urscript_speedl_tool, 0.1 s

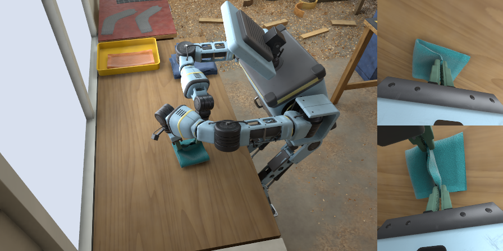R 42 1135 905, -12 96 -23, -34 18 92, 6. L -47 1134 867, 25 97 -8, -35 17 92, 4. Base. Camera 1198, 0 75 66, 100 0 0

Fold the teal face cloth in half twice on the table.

speedl(in_tool([0.000, 0.000, 0.000, 0.00, 0.00, 0.00]), a=5) # right
rq_move(244) # right
speedl(in_tool([0.000, 0.000, 0.000, 0.00, 0.00, 0.00]), a=5) # left
rq_move(249) # left
set_base([0.003, -0.008, -0.01])
